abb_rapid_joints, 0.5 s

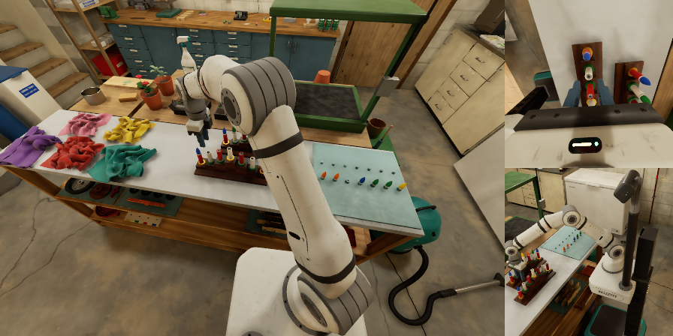R joints -42 38 80 0 62 -44, 524 414 184, 0 1 -100, 100 -7 0, 32. Torso joints 562. Base. Camera -2 159 707, 62 7 -79, 11 -99 0
MoveAbsJ [-41.6,37.9,79.6,0.4,62.3,-44.4], vmax, fine, tool0;
g_MoveTo 31.6;
Set_torso [562.2];
Set_base [0.0,0.0,0.0];

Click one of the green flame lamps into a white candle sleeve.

MoveAbsJ [-31.8,27.1,97.1,0.4,55.7,-54.3], vmax, fine, tool0;
Set_base [0.1,0.0,0.0];
